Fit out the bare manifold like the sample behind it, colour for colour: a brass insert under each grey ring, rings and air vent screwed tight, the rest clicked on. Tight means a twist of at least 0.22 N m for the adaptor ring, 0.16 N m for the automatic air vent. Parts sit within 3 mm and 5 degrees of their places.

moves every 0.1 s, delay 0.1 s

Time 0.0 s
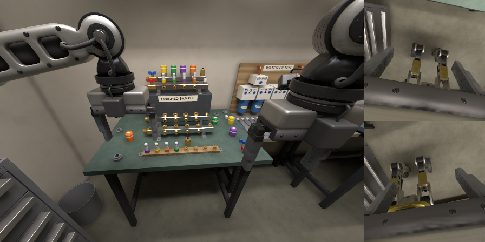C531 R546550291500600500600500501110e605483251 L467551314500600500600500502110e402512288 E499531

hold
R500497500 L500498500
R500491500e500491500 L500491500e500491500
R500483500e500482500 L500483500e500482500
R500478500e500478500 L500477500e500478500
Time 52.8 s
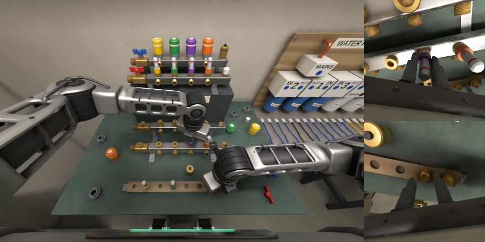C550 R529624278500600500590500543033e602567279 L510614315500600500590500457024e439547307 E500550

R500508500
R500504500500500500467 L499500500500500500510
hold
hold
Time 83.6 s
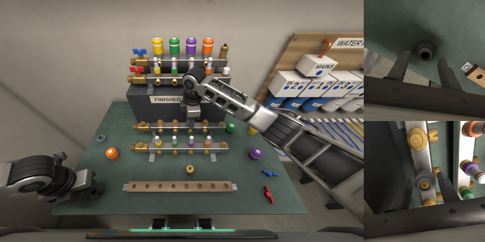C550 R510607338501600501517501402047e568567298 L419625272500600500594500534053e370531236 E500550

R500500500499443500500
R500499500500443500500
R499500500500443500500e505487505
R500500500500443500500
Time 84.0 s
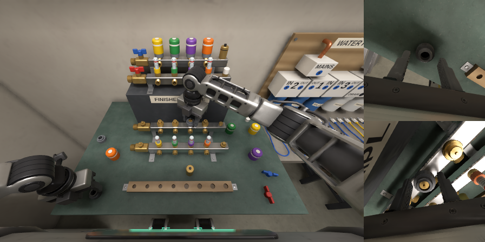C550 R510607338500600500586500449047e570562300 L419624272500600500594500534053e370531236 E500550

R500500500500443500500
R500500500500443500500
R500500500500443499500
R500500500500443499500
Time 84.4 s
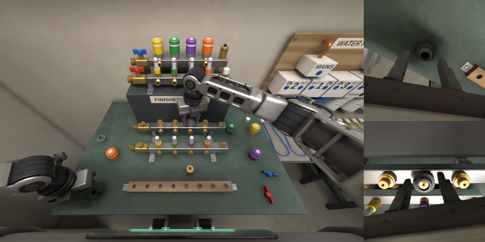C550 R510608338500600500595500532047e572558301 L419625272500600500594500534053e370532236 E500550

R500500500500443500500
R500500500499443500500e502489504
R500499500500443499500
R500500500500443499500
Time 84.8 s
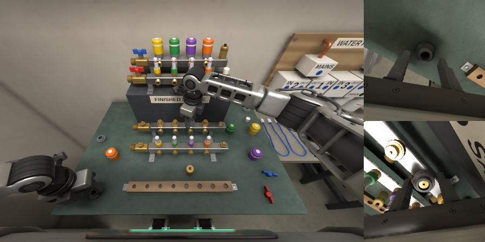C550 R510607338500600500537500593047e573554303 L419624272500600500594500534053e370531236 E500550

R500500500500442500500
R500500500500443500500
R500500500500443500500
R500500500500448500460e501491502
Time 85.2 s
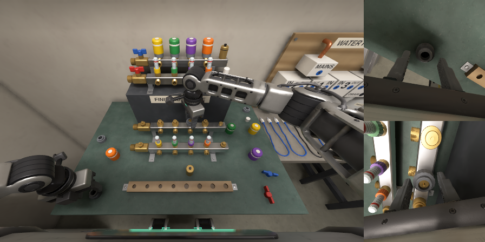C550 R510607338500600500453500588047e573551304 L419624272500600500594500534053e370531236 E500550

R500500500500469500460
R500500500500490500460
R500500500500499500490
R500500500500506500490
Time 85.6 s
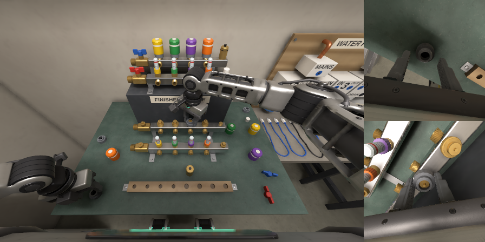C550 R510608338500600500423500564037e574549304 L419625272500600500594500534053e370532236 E500550

R500500500500527500490
R500500500500547500500
R500500500500556500500
R500500500500558500500
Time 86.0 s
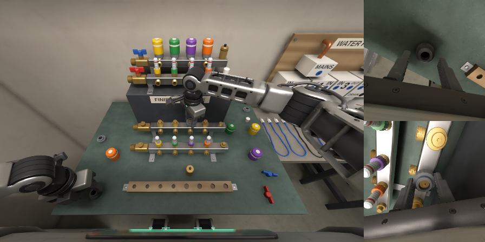C550 R510608338500600500462500593037e573550304 L419625272500600500594500534053e370532236 E500550

R500500500500558500500e499505499
R500500501500558500500
R500500501500559500500
R500500501501559500500
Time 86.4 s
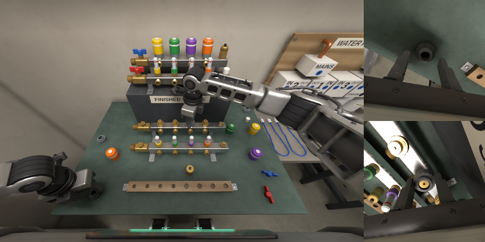C550 R510608338500600500547500588037e573553303 L419625272500600500594500534053e370531236 E500550

R500500501501558500500
R500500501501558501500
R500500501501558501500e498508497
R500500502501558500500
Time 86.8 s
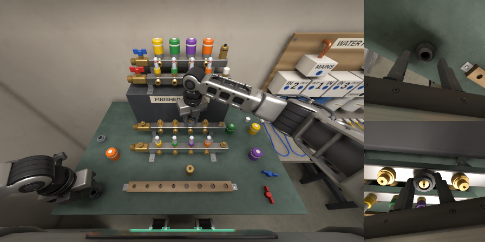C550 R510608338500600500598500520037e572558302 L419625272500600500594500534053e370531236 E500550

R500500502500558500500
R501500502501558500500
R501500502501559500500e498509496
R501500501501559500500
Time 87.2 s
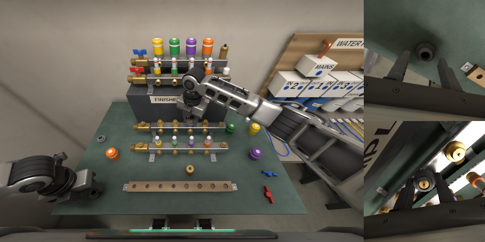C550 R510608338500600500578500438037e570562300 L419625272500600500594500534053e370532236 E500550

R501500501501558500500
R501500501501558500500
R501500501501558500500e495510495
R501500501501553500500
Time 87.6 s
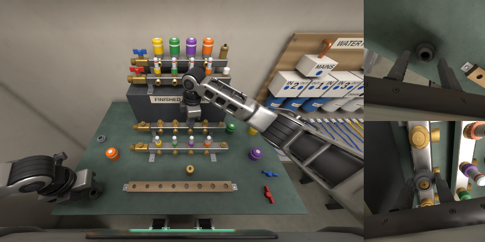C550 R509608338500600500502500400037e568567298 L419625272500600500594500534053e370532236 E500550

R501500501501532500500
hold
hold
R501500500501500500510
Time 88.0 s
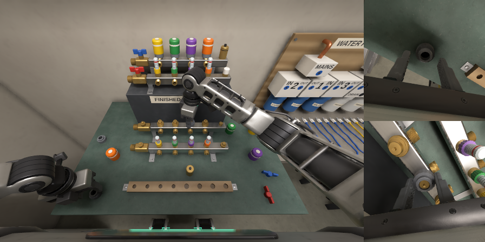C550 R509608338500600499464500407037e566570296 L419625272500600500594500534053e370532236 E500550

hold
hold
R500500500500484500500
R500500500500461500500
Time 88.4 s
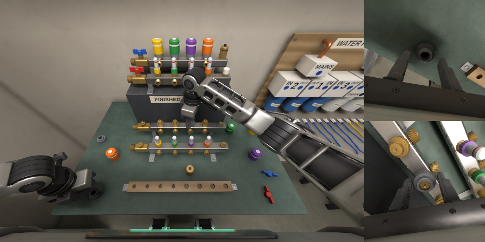C550 R510608338500600500466500406047e566570296 L419625272500600500594500534053e370532236 E500550

R500500500500446500500
R500500500500442500500e508486507
R500500500500442500500
R500500500500442500500
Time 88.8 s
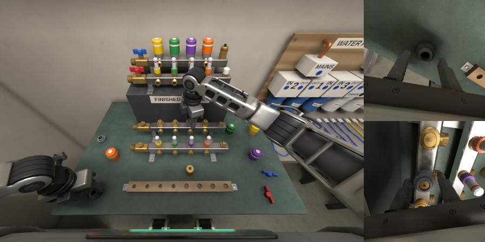C550 R510608338500600500543500410047e569565298 L419625272500600500594500534053e370531236 E500550

R499500500500442500500
R500499500500442499500
R500500500500442499500e504487505
R500500500500442500500
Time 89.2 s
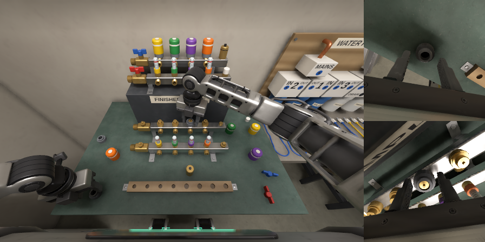C550 R510608338500600500597500476047e571561300 L419625272500600500594500534053e370531236 E500550

R500500500499442500500
R500500500499442500500
R500499501500442500500
R500500500500442500500
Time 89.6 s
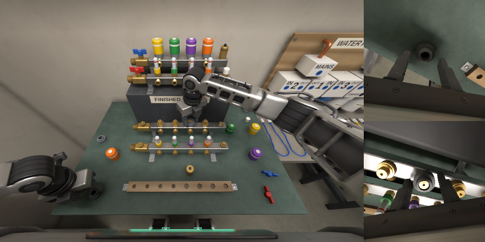C550 R510608338500600500581500559047e572556302 L419625272500600500594500534053e370531236 E500550

R500500500500442500500e503489503
R501500500500442499500
R500499500500442500500
R500500500500442500500
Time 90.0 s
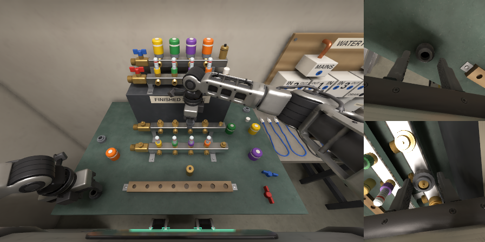C550 R510608338500600500506500600047e573552303 L419625272500600500594500534053e370532236 E500550

R500500500500442500500
R500500500500443500460
R500500500500458500460
R500500500500481500460
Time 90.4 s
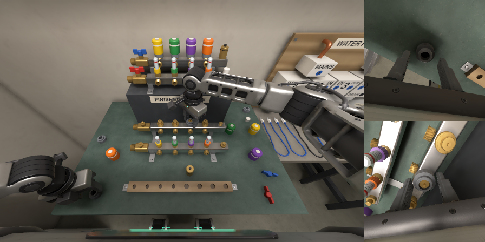C550 R510608338500600500430500571038e573550304 L419625272500600500594500534053e370532236 E500550

R500500500500495500490
R500500500500499500490
R500500500500515500490e499498501
R500500500500539500500
